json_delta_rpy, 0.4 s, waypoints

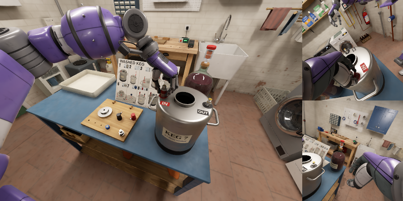R 436 -314 392, 17 32 -93, 97 10 21, 20, tips 15 29 125, 24 64 125, 6 64 125, -10 40 66. L 486 80 285, 0 0 -100, -1 100 0, 16, tips 15 -32 124, 23 -63 125, 6 -63 125, -10 -43 56. Base. Head 18 43. Camera 177 27 522, 70 23 -68, 32 -95 0

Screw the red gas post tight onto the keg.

{"right": {"position": {"x": -0.2, "y": -0.3, "z": -0.2}, "thumb": {"thumb_x": 0.0, "thumb_y": -0.2, "thumb_z": 0.0}, "index": {"index_x": -0.2, "index_y": 0.4, "index_z": 0.3}, "middle": {"middle_x": 0.0, "middle_y": -0.1, "middle_z": 0.0}, "ring": {"ring_x": 0.0, "ring_y": 0.0, "ring_z": 0.1}}, "left": {"position": {"x": -0.1, "y": -1.4, "z": 1.1}, "rotation": {"roll": -0.1, "pitch": 0.1, "yaw": -9.5}, "grip": 0.22, "thumb": {"thumb_x": -0.6, "thumb_y": 1.6, "thumb_z": 0.2}, "index": {"index_x": -0.6, "index_y": -2.1, "index_z": 0.1}, "middle": {"middle_x": 0.0, "middle_y": -3.4, "middle_z": 0.4}, "ring": {"ring_x": 0.0, "ring_y": 0.8, "ring_z": 0.5}}, "base": {"forward": 0.1, "left": 0.1, "turn_left": 0.0}}
